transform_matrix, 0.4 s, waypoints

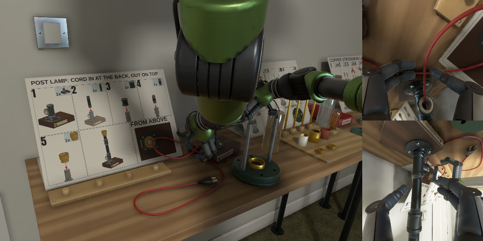R 553 -215 158, 41 69 -59, -89 44 -12, 60, tips 0 -39 145, 12 38 146, -12 38 147. L 551 -87 41, 36 -14 -92, 87 41 27, 25, tips 0 21 129, 12 -20 131, -12 -20 131. Base. Camera -97 335 451, 81 -46 -36, -48 -88 5
right matrix: -0.177 -0.892 0.415 0.553 -0.578 0.436 0.690 -0.215 -0.797 -0.117 -0.593 0.158; gripper: 0.060; thumb: 0.000 -0.039 0.145; index: 0.012 0.038 0.146; middle: -0.012 0.038 0.147
left matrix: -0.338 0.870 0.358 0.551 0.902 0.408 -0.141 -0.087 -0.269 0.275 -0.923 0.041; gripper: 0.025; thumb: 0.000 0.021 0.129; index: 0.012 -0.020 0.131; middle: -0.012 -0.020 0.131
base: 0.000 0.000 0.000

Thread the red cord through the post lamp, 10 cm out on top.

right matrix: -0.177 -0.892 0.415 0.553 -0.578 0.436 0.690 -0.215 -0.796 -0.118 -0.593 0.158; thumb: 0.000 -0.039 0.146; index: 0.012 0.039 0.147
left matrix: -0.289 0.878 0.381 0.557 0.900 0.385 -0.205 -0.085 -0.326 0.284 -0.902 0.040; gripper: 0.010; thumb: 0.000 0.013 0.129; index: 0.012 -0.012 0.131; middle: -0.012 -0.012 0.131
